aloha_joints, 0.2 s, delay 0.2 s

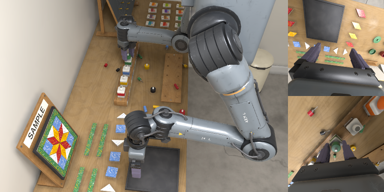R joints 3 -2 16 87 71 -87 129, 365 -396 92, 0 0 -100, -58 -81 0, 41. L joints -36 7 -1 136 28 -101 -23, 220 290 209, 0 0 -100, 0 100 0, 94. Torso joints 696. Base. Camera 146 804 1119, 7 -67 -74, -99 -11 0
[-0.633, 0.120, -0.019, 2.371, 0.490, -1.754, -0.396, 1.00, 0.051, -0.035, 0.275, 1.513, 1.235, -1.518, 2.255, 0.43, 0.696, 0.000, 0.000, 0.000]

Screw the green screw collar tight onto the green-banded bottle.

[-0.633, 0.120, -0.019, 2.370, 0.490, -1.754, -0.396, 1.00, -0.029, -0.024, 0.279, 1.589, 0.852, -1.545, 1.785, 0.43, 0.696, 0.000, 0.000, 0.000]
